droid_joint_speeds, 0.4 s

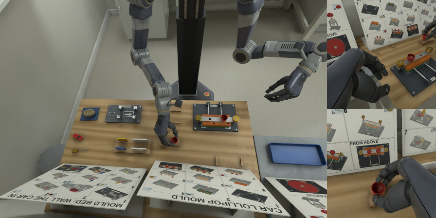R joints 32 18 -59 88 -6 -53 77, 565 -75 875, 29 48 -83, 85 -53 0, 23, tips 15 29 124, 24 67 125, 6 66 125, -10 40 61, -21 40 56. L joints 52 18 5 95 60 -114 -33, 376 337 972, -1 -59 -81, -97 21 -15, 16, tips 15 -31 124, 23 -62 125, 7 -62 125, -10 -40 66, -21 -39 60. Torso joints 647. Base. Camera 805 -30 1647, -45 -12 -88, -7 99 -10

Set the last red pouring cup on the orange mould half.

[-0.14, 0.19, 0.00, 0.42, 0.20, -0.50, -0.06, 0.91, 0.000, 0.000, 0.000, 0.000, 0.000, 0.000, 0.000, 0.000, 0.000, 0.000, 0.002, -0.007, -0.001, 0.000, -0.006, 0.00, 0.00, 0.00, 0.00, 0.00, 0.00, 0.00, 0.83, 0.000, 0.000, 0.000, 0.000, 0.000, 0.000, 0.000, 0.000, 0.000, 0.000, 0.000, 0.000, 0.000, 0.000, 0.000, 0.000, 0.000, 0.000, 0.000]
